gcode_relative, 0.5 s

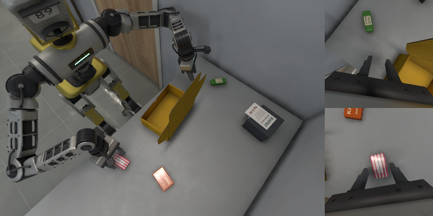R 434 -198 41, 30 5 -95, 16 -99 0, 61. L 457 319 117, 29 12 -95, 38 -92 0, 38. Base. Camera 683 -156 785, -31 32 -90, 77 63 -4

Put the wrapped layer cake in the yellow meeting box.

T2 G91 G1 X66.3 Y83.6 Z-25.6 A0.1 B-0.5 C17.5 S51.0
